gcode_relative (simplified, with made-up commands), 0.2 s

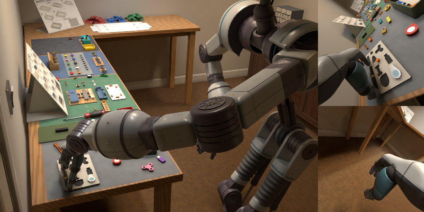R 74 -415 515, 0 -1 -100, 50 -86 1, 60, tips 21 18 153, 30 98 155, 6 98 154. L 850 78 879, 31 6 -95, -16 99 1, 65, tips 21 1 153, 22 -116 154, 8 -54 92. Base. Camera 806 1131 1676, -24 -86 -45, -97 26 2

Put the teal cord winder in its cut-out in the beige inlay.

T1 G91 G1 X0.0 Y0.0 Z0.0 A0.0 B0.0 C0.0 S60.0
T2 G91 G1 X0.5 Y-2.3 Z0.1 A0.0 B0.0 C0.0 S65.6
